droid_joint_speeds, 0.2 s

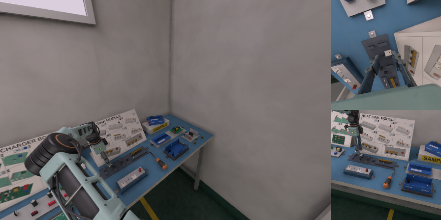R joints -2 64 -45 67 34 63 69, 606 -260 914, -6 -15 -99, 95 -31 -1, 41. Torso joints 400. Base. Camera -33 55 1569, 46 -78 -42, -86 -50 0

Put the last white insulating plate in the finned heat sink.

[0.03, 0.16, 0.02, -0.21, -0.01, 0.03, 0.11, 0.70, 0.000, 0.000, 0.000, 0.00]
